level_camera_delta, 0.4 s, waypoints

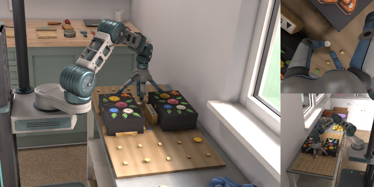R 55 773 1664, 0 100 0, -24 0 97, 30, tips 0 -24 158, 124 0 138, 0 25 157, -124 0 138. Base. Camera 837, 3 42 91, 100 -7 0

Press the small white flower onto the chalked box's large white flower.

R500534499500500500501t500501500i500500500m500501500r500500500 B500500500
